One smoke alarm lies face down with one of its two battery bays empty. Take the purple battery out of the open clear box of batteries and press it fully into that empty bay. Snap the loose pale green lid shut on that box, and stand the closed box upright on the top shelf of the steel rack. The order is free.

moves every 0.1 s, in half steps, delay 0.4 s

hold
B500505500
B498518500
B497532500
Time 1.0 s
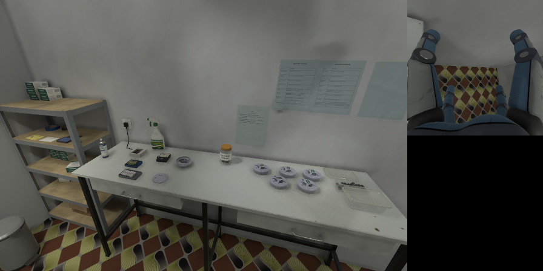C523 R767622421557558558564513424150t500414647i586500647m500586647r414500647e684583337

B497539500
B497534500
B498520500
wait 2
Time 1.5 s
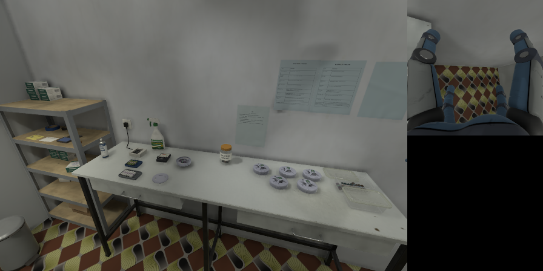C523 R757622423557558558564513424150t500414647i586500647m500586647r414500647e677583338

hold
hold
hold
hold
R486504512494494506500
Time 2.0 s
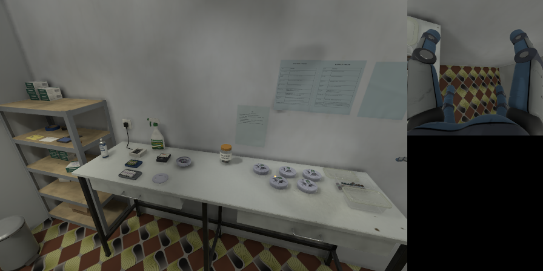C523 R750622425557558558564513424150t500414647i586500647m500586647r414500647e668583340

R472508525486488512500
R459510541478484519500
R445516554472478523500
R437516560469474522500
R431518561467474523500
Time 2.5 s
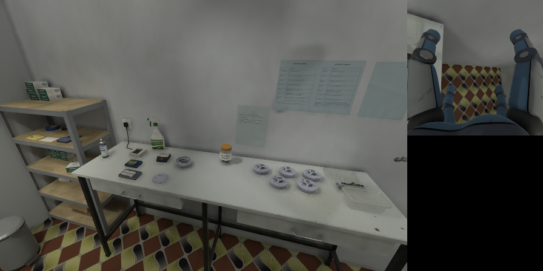C523 R747623427552563557567512427150t500414647i586500647m500586647r414500647e670583342

R424520561470472519500
R419522559476470514500
R407526554482468508500
R401526553490468506500
R400524547495470503500
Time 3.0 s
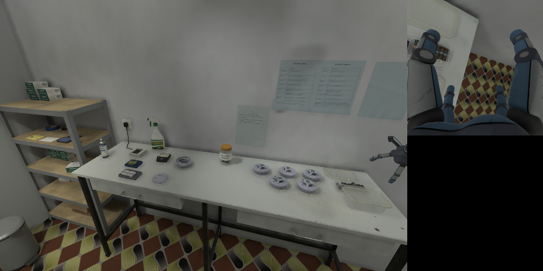C523 R732628441528584546579508439150t500414647i586500647m500586647r414500647e680584352

R409522542498472501500
R426518532500478500500
R452510520503486501500
R474506510501492502500
hold
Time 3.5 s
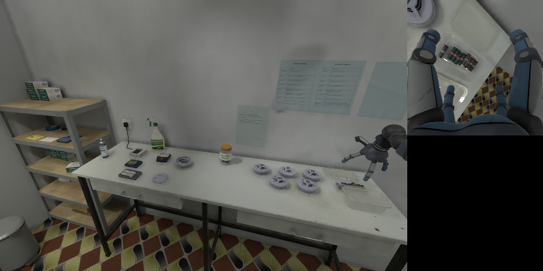C523 R706635454511591540593506463150t500414647i586500647m500586647r414500647e683584364

hold
R502500499
Rt500501500
Rt500517507i492501504m500492504r508500504
Rt500550510i474502509m500474509r526501509
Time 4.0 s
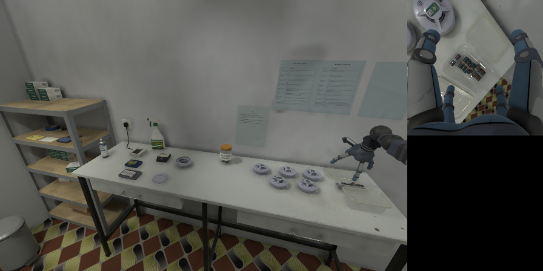C523 R697637459506591542596506472150t500414647i586500647m500586647r414500647e682583366

Rt500579501i451503510m499451510r549502510
Rt500592478i451503506m499451506r549503506
Ri458502500m499458500r542502500
Rt500530483m500476498r524501498
Ri489501498m500490499r510500499
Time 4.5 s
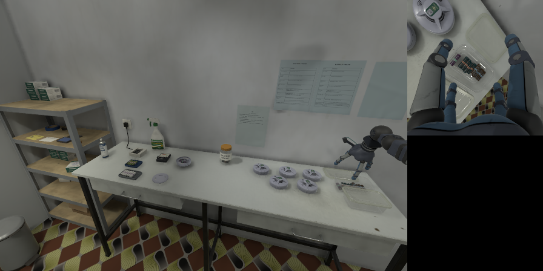C523 R697637458506591542596506472107t500448656i571501653m500571653r429500653e682583366

Rt500505496i496501499m500492499r505500499
Rt500497502m501506500
Rt500489506i499500500m501497499
Rt500489506m501487497
Rt500491505m500484496
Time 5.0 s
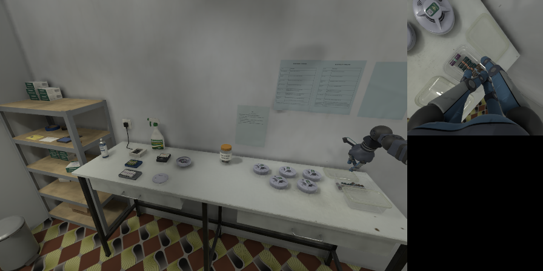C523 R697637458506591542596506472000t500521637i522504655m499529657r476503656e682583366

Rt500490505m500484496
Rt500489505m500485495
Rt500489505m500485494
Rt500489504m500485494
Rt500488504m500487494
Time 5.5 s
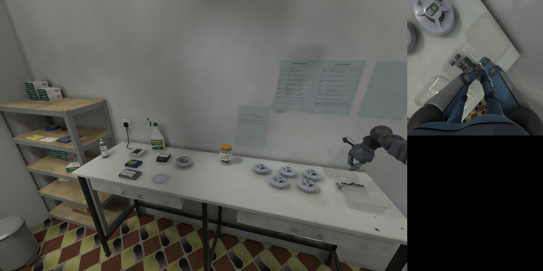C523 R697637458506591542596506472000t500509644i521504655m500519654r479503655e682583366

Rt500488503m500488494
Rt500488503m500491495
Rt500488502m500492495
Rt500489501m500494496
R497502499t500492499m500495496
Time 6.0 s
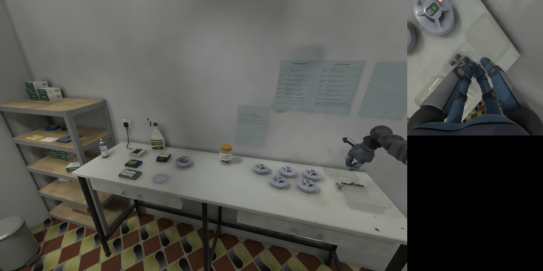C523 R697637458506591542596506472000t500491651i521504655m500505649r479503655e682583366

R492510498496500505500t500493498m500496496
R485522497491498508500t500494497m500496496
R480534497486496512500t500492498m500496496
R472542495484496516500t500488499m500496496
R471544493482496517500t500486500m500497496
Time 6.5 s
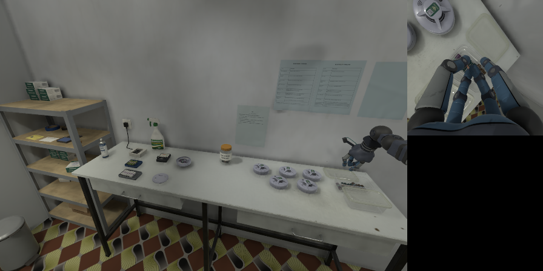C523 R696638458506591541596506472003t500475652i521504655m500494642r479503655e682583366

R468544493481496515500t500484499m500497496
R476534495486498512500t500484499m500497496
R484524495490498510500t500483498m500497496
R495512498t500483497m500497496
Rm500498496
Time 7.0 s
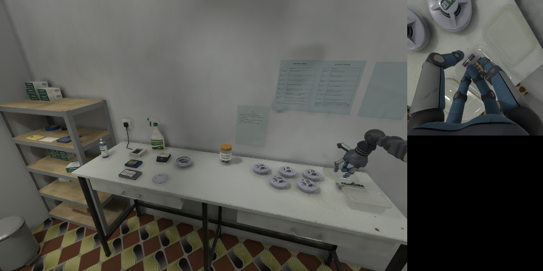C523 R690648456493596528595514474014t500458650i521504655m500488636r479503655e686582374

Rm500498496
R500500500m500498496
R500502500497500499500m500498496
R500508500493498499500m500498496
R501512502487498501500m500498496
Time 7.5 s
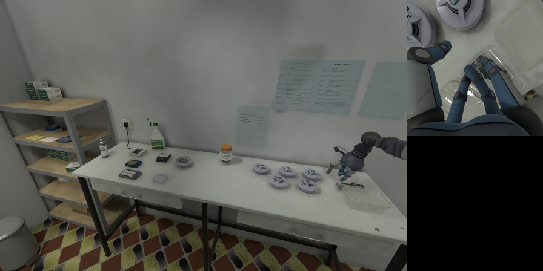C523 R686652455488597521595518474034t500434647i521504655m500484630r479503655e688580380

R503518501480498502500m500498496
R503524501478498501500m500499496
R500530500484500500500m500499496
R500534500491500500500m500499496
R501528497m500499496
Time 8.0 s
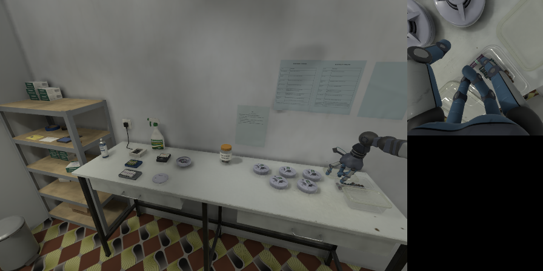C523 R687654455487598514595516473032t500434646i521504655m500481624r479503655e689578383

R501518502m500499496
R499516498m500499495
R500512500m500499495
R499510498i501500500m500500495
Ri503501501m500500495r498500501
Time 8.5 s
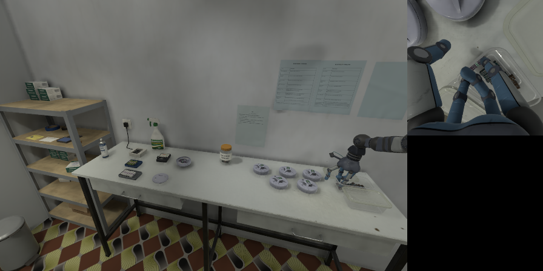C523 R687662455487599503595514472030t500434646i521504655m500479617r479503655e690574393

Ri504501501m500500495
Rm500500495r497500501
Ri505501501m500500495
R497506495506502499500i506501501m500500495r495500501
R498502497512502498500
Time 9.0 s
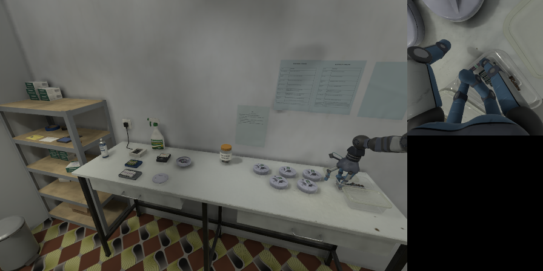C523 R687663456487599503595514472029t500434646i519504655m500478609r480503655e690573394

R498502497514500497500m500500495
R499502498514500497500m500500495
R499502498516502496500m500501495
R499504498516502496500m500501496
R502504495m500501496
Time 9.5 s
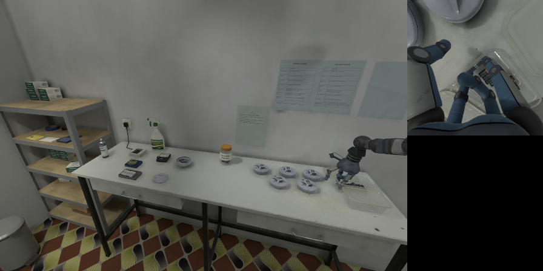C523 R687663456488599509595514472029t500434646i524505656m500478602r479503656e689575391

R506504494
R509504495502500499500m500500499
R509504495
hold
hold
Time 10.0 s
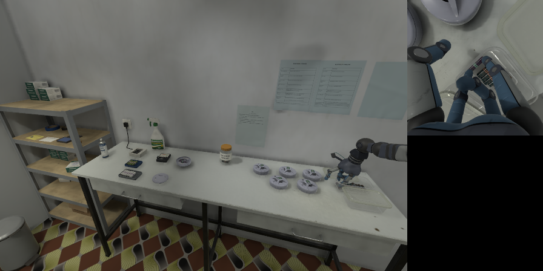C523 R688662456491598518595514473030t500434646i525505656m500479595r479502656e686579382

hold
hold
R501500497t500499500r498501500
R502496499497500502500
R500496504489500504500
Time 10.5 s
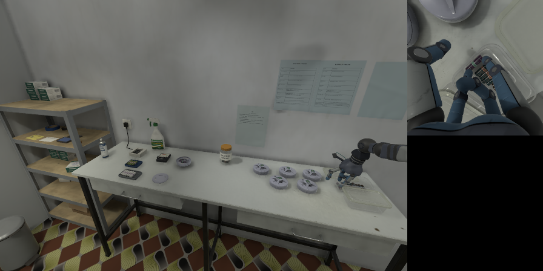C523 R689662455491598519595514473030t500434646i525505656m500479594r479502656e687579382

R501498511482498505500t500499500
R500500509482498505500
R501500506484500504500
R501498502490500503500t500499500
R501498502
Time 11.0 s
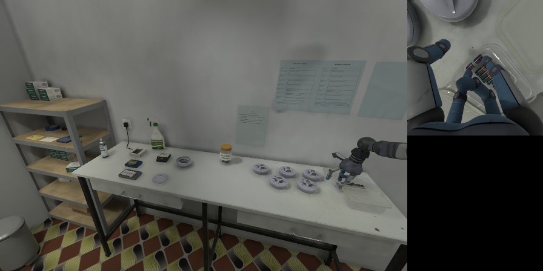C523 R689662456490599513595514473031t500433646i525505656m500479594r477503656e688578384

hold
hold
Ri502497500r498497500
hold
hold
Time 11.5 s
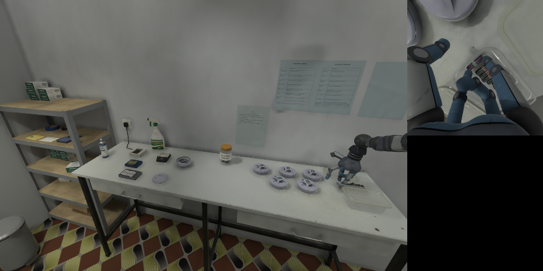C523 R689662456487599504595514472032t500432647i525505656m500479594r477503656e691573395

Ri502497500
Ri504498501r496500501
hold
Ri504499501r496500501
Ri504500500r497500500
Rr498500500
Ri503500500r498500500
Ri504500500r496500501
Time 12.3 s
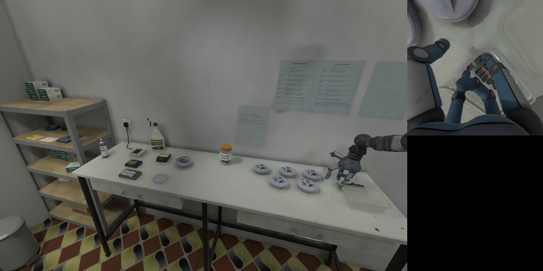C523 R689662457487599504595514472032t500431647i530500657m500479594r472500656e691573395

Ri504500500
Ri502500500
R499508498i502500500r499500500
R501516497i502500500
R499518498
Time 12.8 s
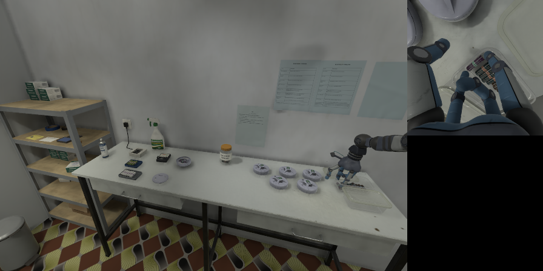C523 R689662457487599504595514472032t500431647i535500657m500479594r468500657e691573395

R498516501i502499500r499500500
R498512501r499500500
Ri502499500r499499500
Rr499499500
hold
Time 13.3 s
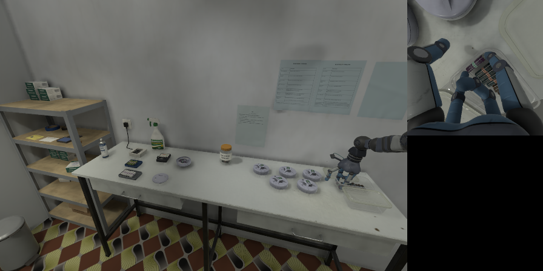C523 R689665456487599504595514472032t500431647i535501656m500479594r468500657e691572395

Ri501500500r499500500
hold
hold
hold
Ri501500500
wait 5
Rt500502500
hold
hold
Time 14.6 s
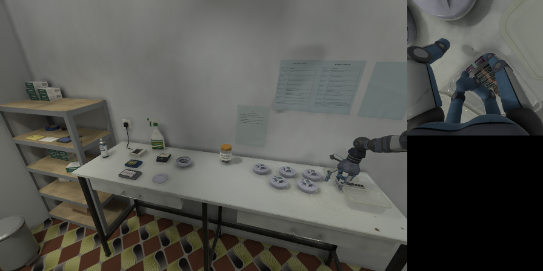C523 R689666456487599504595514472032t500431647i533500656m500479594r470500657e690572396

Ri501500499r494500500
Ri498500499r495500500
Rr496500500
Ri502500500r498500500
Rr499500500
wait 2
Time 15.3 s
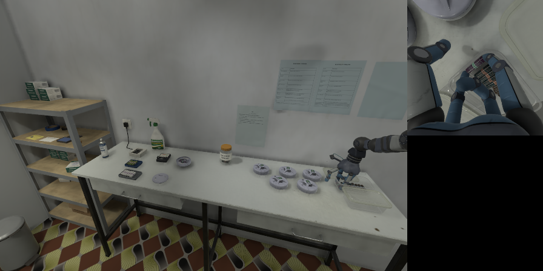C523 R689666456487599504595514472030t500433646i531500656m500479594r469500657e691572396

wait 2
R500498500
R502496499
R504492500
R506490499
R504492500r498500500
Ri501500500
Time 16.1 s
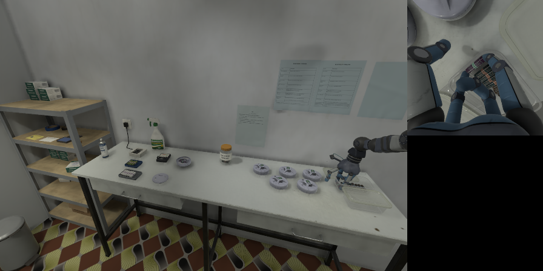C523 R689665456487599504595514472030t500433646i531500656m500479594r469500657e691572396

hold
hold
Ri497500499r495500500
Ri491500498r499500499
hold
Ri496500499r503500499
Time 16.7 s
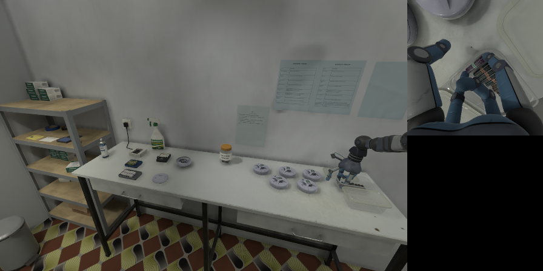C523 R690664456487599504595514472030t500433646i531500656m500479594r469500657e691572395

Ri499501499r505499499
Rr506499499
hold
hold
hold
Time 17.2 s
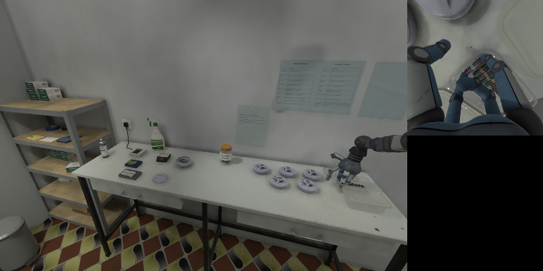C523 R690664456487599504595514472030t500433646i527500655m500479594r465500656e691572395

R503496501
R503492501
R504490500
R504488500r503500499
R503492501r501500499
Rr499500499
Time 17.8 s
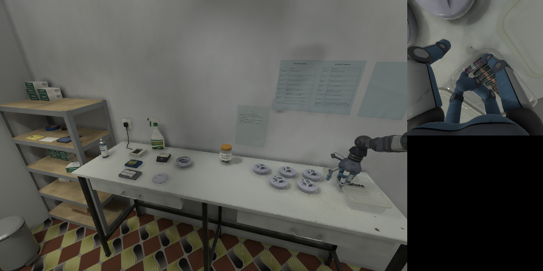C523 R690663456487599504595514472030t500433646i528500655m500479594r467500656e691572395

Ri497500499
Ri498500499r499500500
Ri506499499r494500499
Ri485499495r516500497
hold
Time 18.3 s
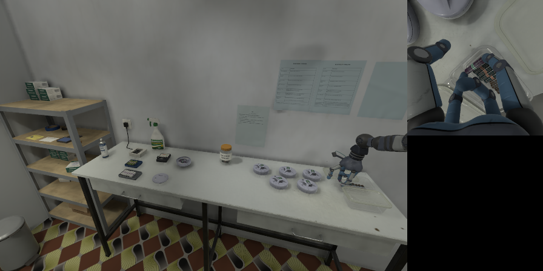C523 R691661456487599504595514472030t500433646i529501654m500479594r466499656e692573394

Ri485500495
hold
hold
hold
Rr516500496
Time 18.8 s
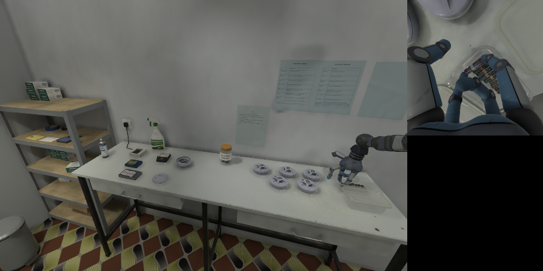C523 R691661456487599504595514472030t500433646i527500653m500479594r466500655e692572394

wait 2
R504490500
R506482499
R508480498502500499500
R505480497505500497500
R503480498512502493500
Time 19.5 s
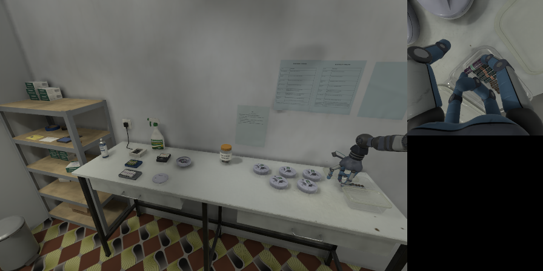C523 R691661456487599504595514472030t500433646i526500653m500479594r466500655e692572394

R499478498519502489500
R496474497524502486500
R494470497530500483500
R483470494533490481500
R467472493533478481500
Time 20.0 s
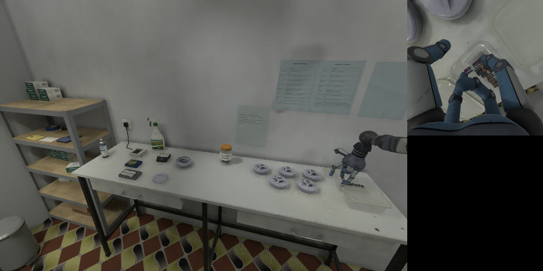C523 R693655456491599511595512472030t500433646i526500653m500479594r466500655e691576389

R442474494538460481500
R419476495540444478500
R405480489541434475500
R398480490540430473500
R396488482533426473500
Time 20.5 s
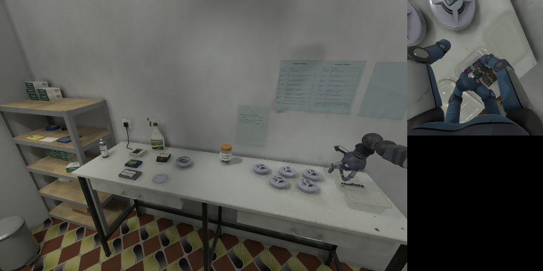C523 R687647456502592539599504486030t500433646i526500653m500479594r466500655e682583367

R395494476526426469500
R399498472522430469500
R408500471517436470500
R431500479512450477500
R454500484507466484500
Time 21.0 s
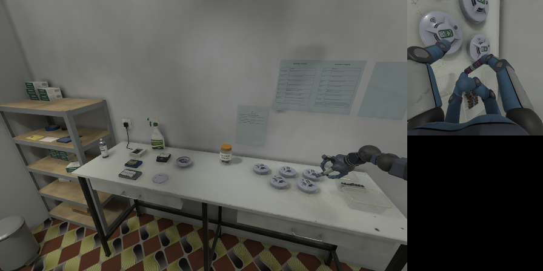C523 R660642453488575565586475545030t500433646i526500653m500479594r466500655e681584348

R477500492505484493500
R492500498502494499500
hold
hold
hold
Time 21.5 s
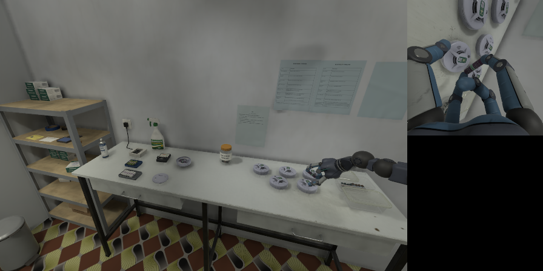C523 R641641447473571565550452572030t500433646i526500653m500479594r466499655e683584346

B500503500
B501508500
B501515500
B502521500
B502527500
B502533500
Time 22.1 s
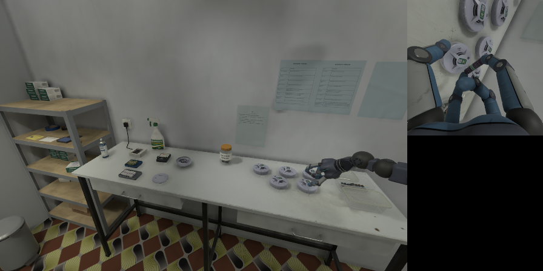C523 R640642447472571565549452573030t500433646i526500653m500479594r466499655e683584346

B503539500
B504544501
B504548501
B504552500
B504556500
